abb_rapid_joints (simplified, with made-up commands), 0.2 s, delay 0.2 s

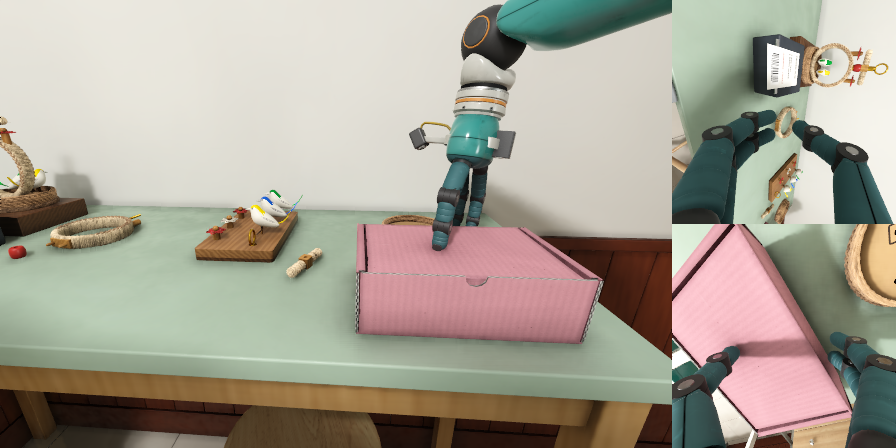R joints 105 38 -90 53 113 -81 64, 602 -116 77, -14 12 -98, 86 -48 -18, 100, tips 0 -59 146, 12 58 147, -12 58 146. L joints 74 120 -95 93 20 15 -94, 473 653 165, 82 2 -57, 57 2 82, 18, tips 0 18 146, 12 -17 147, -12 -17 147. Torso joints 442. Base. Head 5 19. Camera 197 8 223, 94 8 -32, 8 -100 0
T_ROB_R: MoveAbsJ [105.3,37.8,-89.9,52.6,112.9,-81.3,63.5], v10, fine, tool0;
T_ROB_R: g_MoveTo 99.6;
T_ROB_R: Set_thumb [0.0,-58.8,145.7];
T_ROB_R: Set_index [11.5,58.0,146.9];
T_ROB_R: Set_middle [-11.5,57.7,146.5];
T_ROB_L: MoveAbsJ [73.8,120.3,-95.4,93.4,20.2,14.6,-93.6], v10, fine, tool0;
T_ROB_L: g_MoveTo 17.8;
T_ROB_L: Set_thumb [0.0,18.0,145.6];
T_ROB_L: Set_index [11.5,-16.6,146.7];
T_ROB_L: Set_middle [-11.5,-17.2,146.7];
Set_torso [441.8];
Set_base [0.0,0.0,0.0];
Set_head [4.6,19.0];

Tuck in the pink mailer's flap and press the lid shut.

T_ROB_R: MoveAbsJ [105.1,37.7,-90.1,52.7,112.7,-80.9,63.5], v10, fine, tool0;
T_ROB_R: g_MoveTo 98.8;
T_ROB_R: Set_thumb [0.0,-56.9,146.0];
T_ROB_R: Set_index [11.5,58.4,146.9];
T_ROB_L: MoveAbsJ [73.2,112.0,-99.2,75.3,21.7,24.5,-93.9], v400, fine, tool0;
T_ROB_L: g_MoveTo 18.3;
T_ROB_L: Set_thumb [0.0,18.3,145.7];
T_ROB_L: Set_index [11.5,-17.0,146.8];
T_ROB_L: Set_middle [-11.5,-17.3,146.8];
Set_torso [442.7];
Set_base [-0.1,0.1,0.0];
